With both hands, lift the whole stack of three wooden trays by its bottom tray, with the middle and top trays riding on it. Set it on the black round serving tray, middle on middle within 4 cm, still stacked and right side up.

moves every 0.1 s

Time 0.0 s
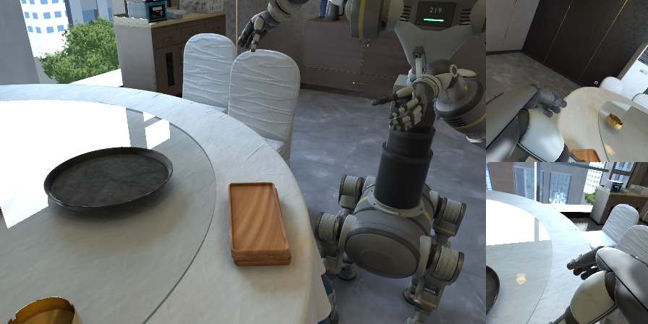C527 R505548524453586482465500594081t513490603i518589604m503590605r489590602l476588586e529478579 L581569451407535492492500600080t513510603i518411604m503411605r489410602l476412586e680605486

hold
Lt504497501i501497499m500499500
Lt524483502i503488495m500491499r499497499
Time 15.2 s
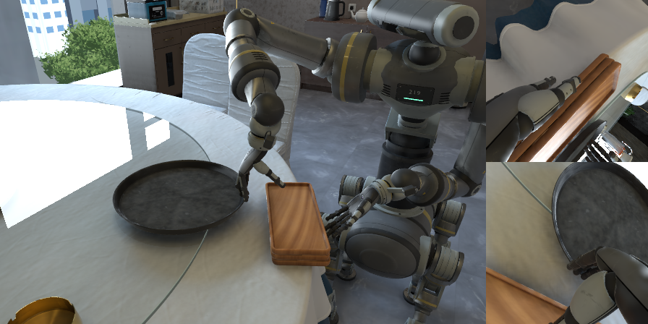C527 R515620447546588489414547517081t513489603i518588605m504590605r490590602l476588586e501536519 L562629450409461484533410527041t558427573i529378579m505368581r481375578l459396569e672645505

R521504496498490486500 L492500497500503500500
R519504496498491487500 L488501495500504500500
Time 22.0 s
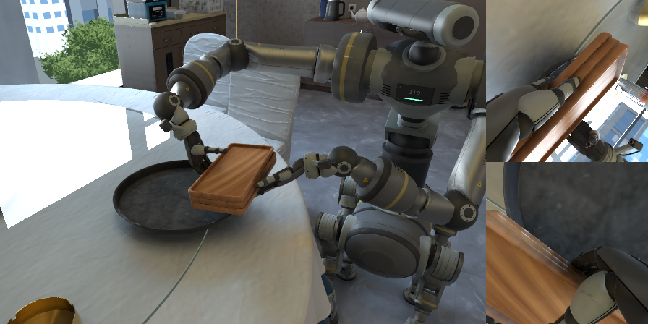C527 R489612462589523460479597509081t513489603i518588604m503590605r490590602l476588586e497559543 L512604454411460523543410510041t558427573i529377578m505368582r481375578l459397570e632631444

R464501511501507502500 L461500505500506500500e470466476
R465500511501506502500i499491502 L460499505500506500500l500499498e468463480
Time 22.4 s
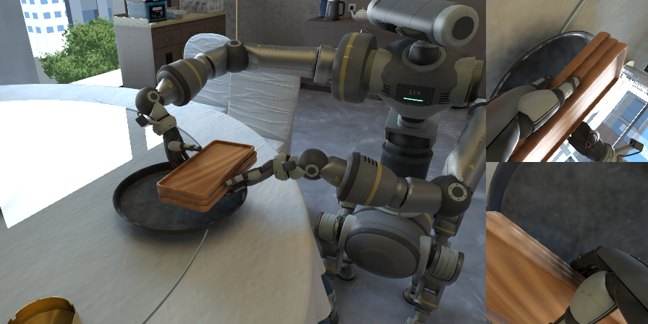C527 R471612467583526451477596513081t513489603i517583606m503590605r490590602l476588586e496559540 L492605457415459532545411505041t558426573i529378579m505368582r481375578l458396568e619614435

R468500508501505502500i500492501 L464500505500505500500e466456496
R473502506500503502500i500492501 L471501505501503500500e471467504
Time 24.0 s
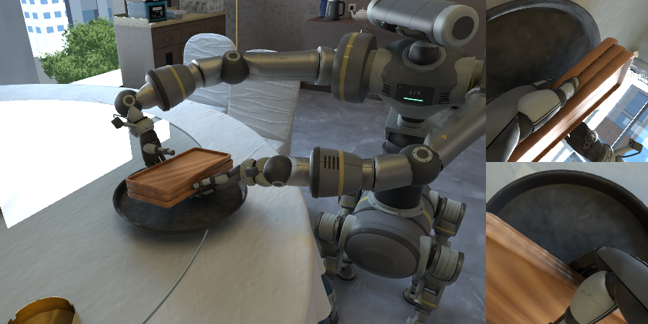C527 R455617471580529447475596515081t513489603i517581606m503590605r490590602l476588586e496564525 L476608459416458536546411503040t557426573i529378579m505368582r481375578l458393565e601598441

R500512498 L499509500i500498496l500500498
R500512498 L499509499i500498496
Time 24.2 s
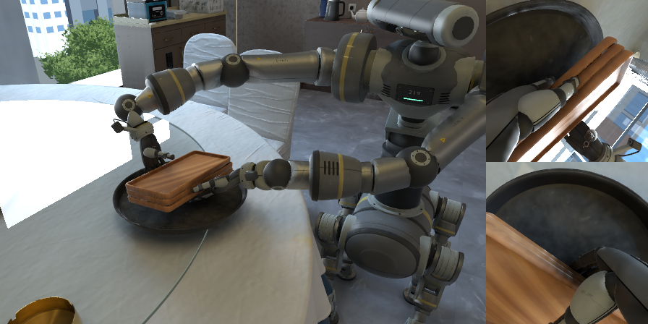C527 R454620470580529447475596515081t513489603i517581606m503590605r490590602l476588586e496566523 L476611459416458536545411503041t557426573i529377578m505368582r481375578l458393565e601600443

R500509499501500502500 L502505499i500499496
R500504499502500505500 L505501498500500500500i500499496l500500498e504497492
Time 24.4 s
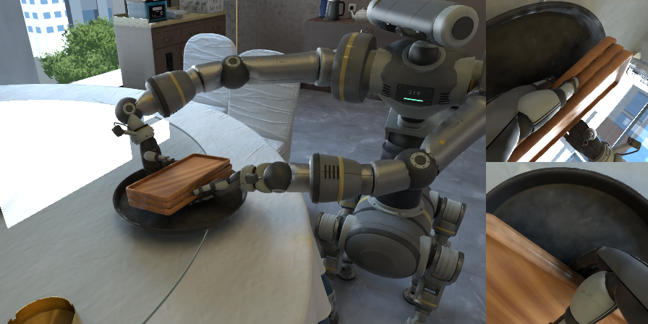C527 R454622470579531448473595516081t513489603i517580606m503590605r490590602l476588586e496567523 L476612459417458536546411502041t557426573i529377578m505369582r481376578l458393565e601602444

R500501501504500507500 L506498497499500499500i500498496m500499500e504489485
R498500502505500508500 L506498496499500497500i500498495l499500498e503484483
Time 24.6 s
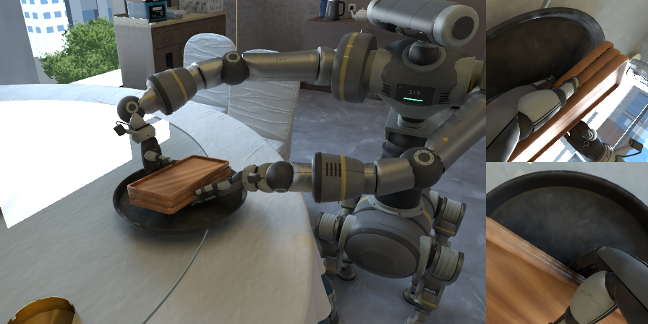C527 R454623470577537449468593519081t513489603i517580606m503590605r490590602l476588586e496565525 L477612458416459536545411503041t557426573i528377578m505368582r481376578l458393565e602600441

R497500501505500508500 L505498497498500496500i501498494e502483485
R497500502505500508500 L505499497498500496500i501498494e502483487
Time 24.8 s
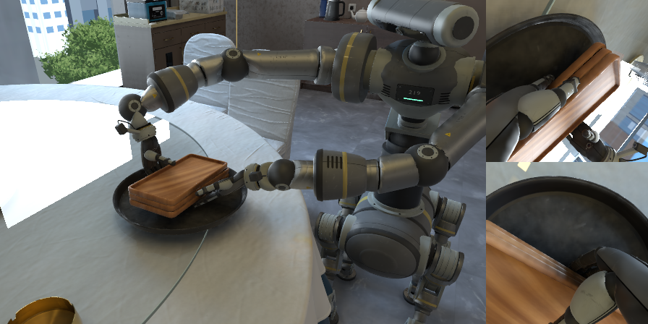C527 R453623471575544450463590523081t513489603i517579606m503590605r490590602l476588586e496563527 L478612457415463537542409505042t557426573i529375575m505368582r481375578l458394566e603596437

R497500502505500508500 L505499497498500496500i501500499l500501501e502485489
R497500502505500508500 L506499497497500496500i500502504l501501502e503488490
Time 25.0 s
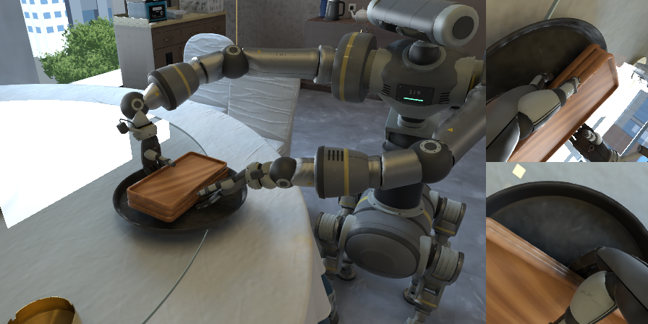C527 R453623471572550452458587526081t513489603i517579606m503590605r490590602l476588586e496561528 L480612457414466537539408506042t557426573i529375573m505368582r481375578l458395568e603593435

R497500502505500508500i500497501 L506499497497500496500l501501502e503492491
R497500502505500508500 L505499497498500495500e504496493
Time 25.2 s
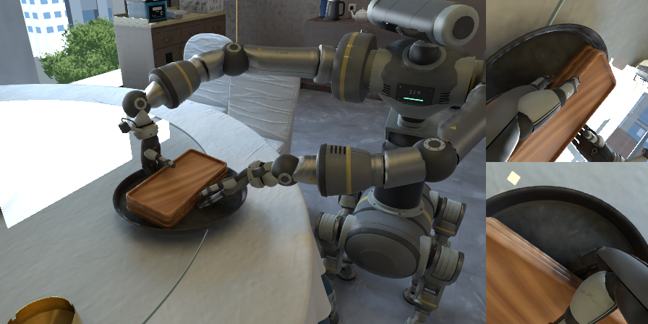C527 R452624472569556454453583529081t513489603i517580606m503590605r490590602l476588586e496559530 L481612456413469538536407508041t557426573i529377577m505368583r481375578l459396569e604591433

R496500502505500508500 L506499496498500496500e505501493
R496500502504500508500i500497500 L508499494e508503493
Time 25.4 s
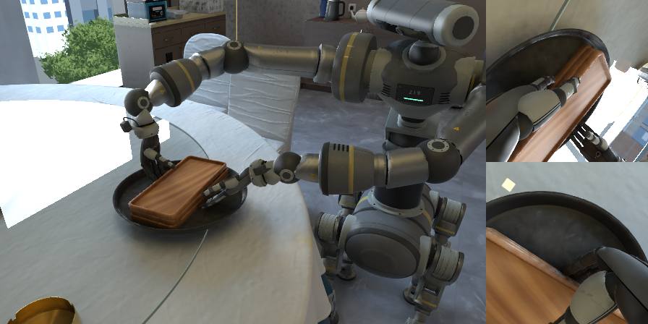C527 R451624472566561456448579532081t513489603i517577607m503590605r490590602l476588586e496558531 L482611455412472538534406509041t557426573i529377578m505368582r481375578l459396569e605591432

R497501502503500505500i500508498 L506500496499500499500e506503495
Ri500512497
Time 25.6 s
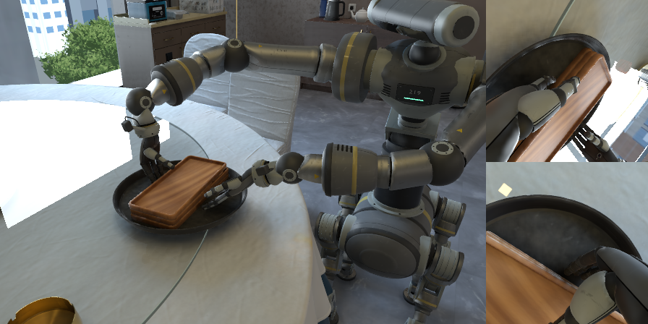C527 R450624473564564457445577533081t513489603i517581606m503590605r490590602l476588586e496557532 L483612455412473539533406510041t557426573i529377578m505368583r481375578l459396569e606591430

R500501501 L500500500
hold
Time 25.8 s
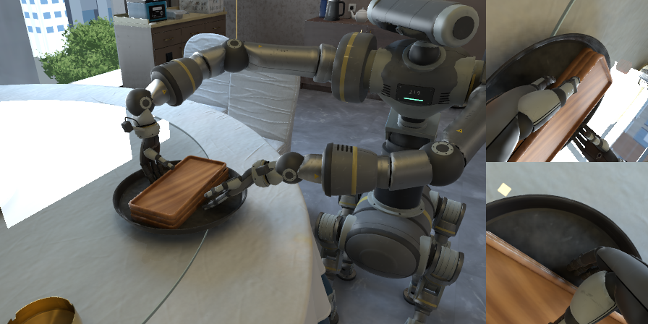C527 R450624473564564457445577533081t513489603i517588604m503590605r490590602l476588586e496557532 L483612455412473539533406510041t557426573i529377578m505369583r481375578l459396569e606591430

R500499500 L501499499m500499498
R500487500 L505491497501499500500e507507496
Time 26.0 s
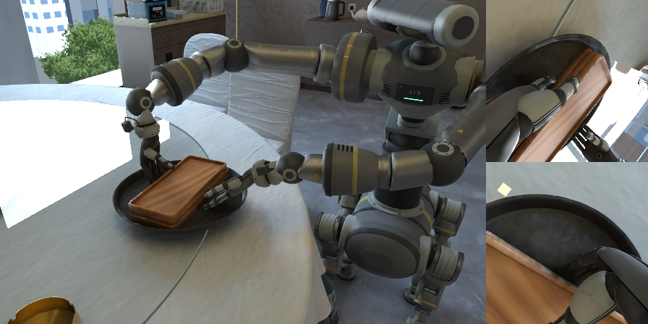C527 R450624473564564457445577534081t513489603i517588604m503590605r490590602l476588586e496557532 L484611454412473538533406510040t557426573i529377578m505369583r481375578l459396569e607591430

R501472500500500501500 L511480494501497501500e514515493
R509461497501499504500 L520473492501496502500m500499498e521527495
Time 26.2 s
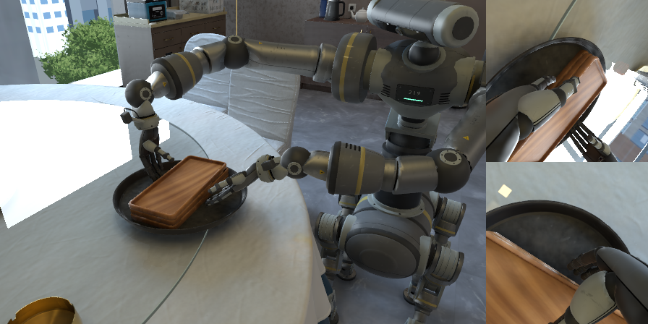C527 R451616473563565457444576534081t513489603i517588604m503590605r490590602l476588586e496555533 L487606453411472536534406510040t557426573i529377578m505370585r481375578l459396569e609595429

R519459492504498507500 L527471489501495503500e526536499
R531472485505498510500 L533480485501494503500e530542503
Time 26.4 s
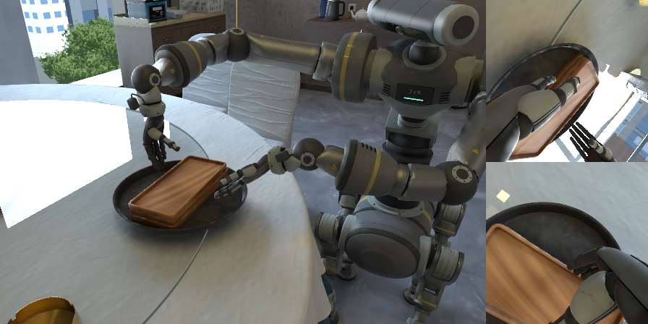C527 R456608470559570461439571535081t513489603i517588604m503590605r490590602l476588586e497551537 L493600450410470532535407511040t557426573i529377578m505371585r481375578l459396569e615602428

R542490481506497512500 L539492484501494503500e533543506
R548499479506497513500 L541502486501494503500e536542507
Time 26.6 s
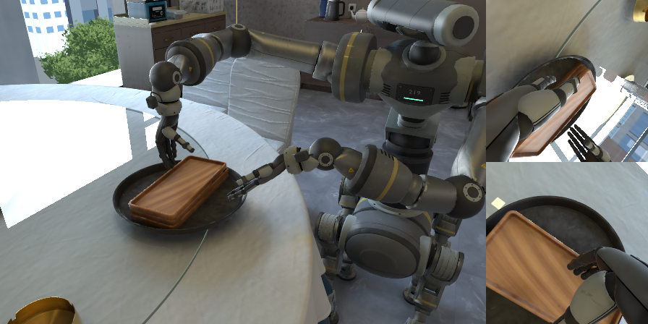C527 R465607466553578465432563537081t513489603i517588604m503590605r490590602l476588586e498549541 L502599446409468528536407512040t557426573i529377578m505371585r481375578l459396569e622612429

R550501478506497513500 L542507487501494503500e537537509
R550502477506497512500 L542509488501495503500e537537517
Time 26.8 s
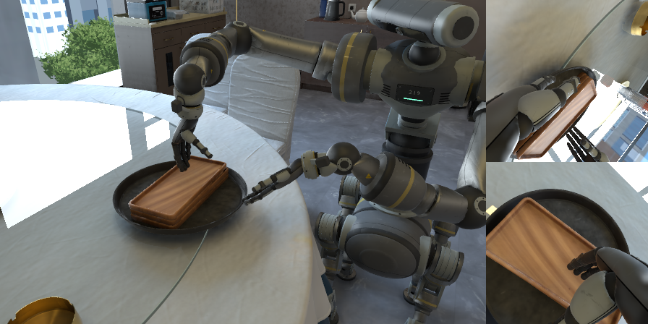C527 R476608461545584470425554538081t513489603i517588604m503590605r490590602l476588586e498547541 L511601443409466523537408513040t557426573i529377578m505371585r481375578l459396569e630620431

R550503478507497512500 L542509488501495503500e535538526
R549503478507497513500 L542510489501494503500e536533523
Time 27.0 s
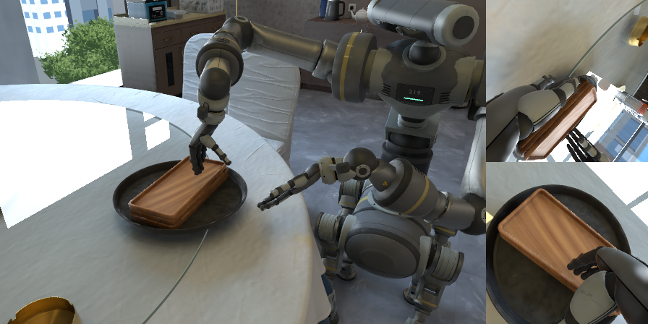C527 R484609458540588474421547538081t513489603i517588604m503590605r490590602l476588586e499543537 L518602441409465521538409514040t557426573i529377578m505371585r481375578l459396569e638628436

R549503478506497513500 L541511488502494503500e536527523
R550503478506497512500e508479459 L533508490501496502500e529519519
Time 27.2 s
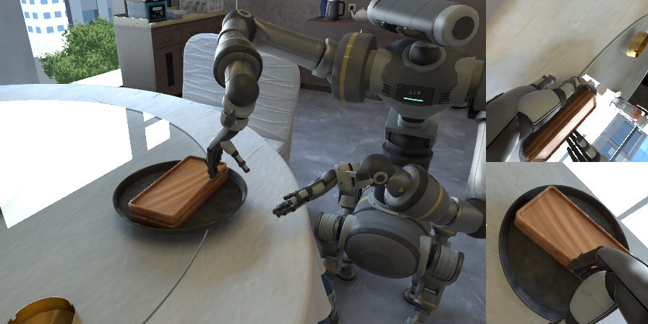C527 R497610452529594480414534538081t513489603i517588604m503590605r490590602l476588586e500538529 L529605438408463515539409514040t557426573i529377578m505371585r481375578l459396569e646634441

R549503478506497512500e511480453 L522505494501497502500
R547508479505498511500 L511503497
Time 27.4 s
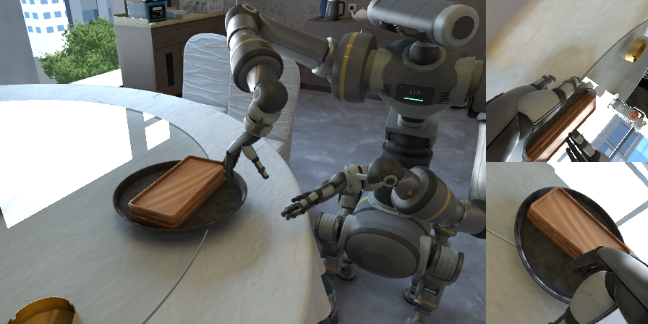C527 R507611447520597485411525538081t513489603i517588604m503590605r490590602l476588586e502533519 L533606437409461513540410515040t557426573i529377578m505371585r481375578l459396569e651637444

R544515480504498509500e514494450
R532528486503499505500e506515459
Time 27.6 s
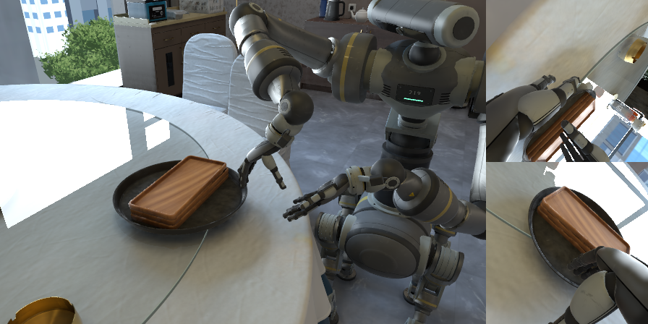C527 R516614443514598488409518537081t513489603i517588604m503590605r490590602l476588586e506531508 L534606436409461513541410515040t557426573i529377578m505371585r481375578l459396569e652637444

R517542493e496533474
R505543497e493533486
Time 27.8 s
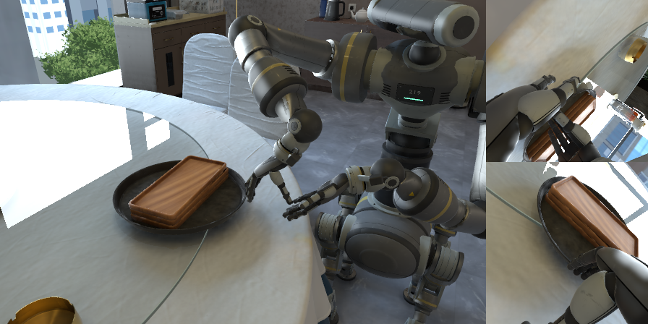C527 R519625442514598489409517538081t513489603i517588604m503590605r490590602l476588586e505538501 L534607437409461513540410515040t557426573i529377578m505371585r481375578l459396569e652637444

R500532499e496521492
R495517503e497510500 Lm500497496
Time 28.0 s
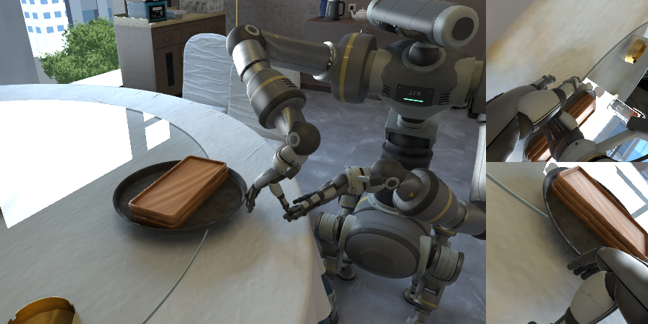C527 R519630442514598489409518538081t512489603i517588604m503590605r490590602l476588586e504543499 L534606437409461513540410515040t557426573i529377578m505370585r481375578l459396569e652637444

R487506506e496504509
R481501508 L500500500m499498497
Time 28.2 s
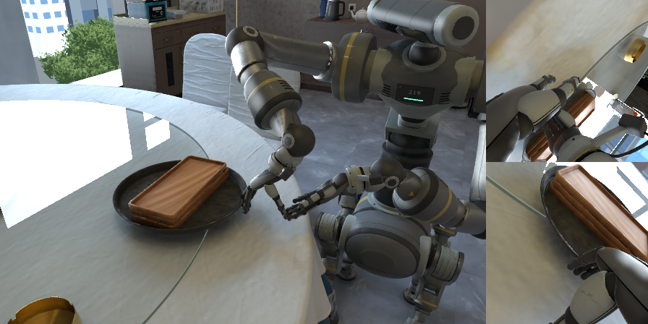C527 R515631443514598489409518538081t513489603i517588604m503587606r490590602l476588586e503544501 L533606437409461513541410515041t557426573i529377578m505367581r481375578l459396569e652637444

R481500508
R477500509 Lm500501501
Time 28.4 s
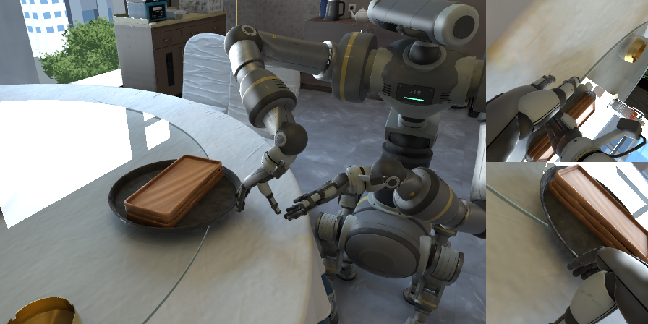C527 R511631445514598489409518538081t513489603i517588604m503587606r490590602l476588586e502544504 L534606437409461513541410515041t557426573i529377578m504368581r481375578l459396569e652637444

R471500511m500504499
R468500513
